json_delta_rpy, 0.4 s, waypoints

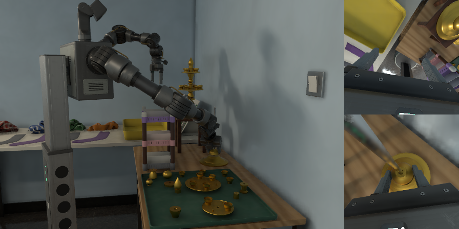R 677 -279 69, 52 38 -76, 59 -81 0, 52. L 588 243 438, 0 0 -100, 0 -100 0, 110. Base. Camera -354 -1553 545, 50 85 -16, 86 -51 0

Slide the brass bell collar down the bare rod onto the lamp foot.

{"right": {"position": {"x": -0.6, "y": -0.6, "z": -11.5}, "rotation": {"roll": -0.1, "pitch": 0.0, "yaw": -0.1}, "grip": 0.39}, "left": {"position": {"x": -0.5, "y": 0.0, "z": 0.2}}}
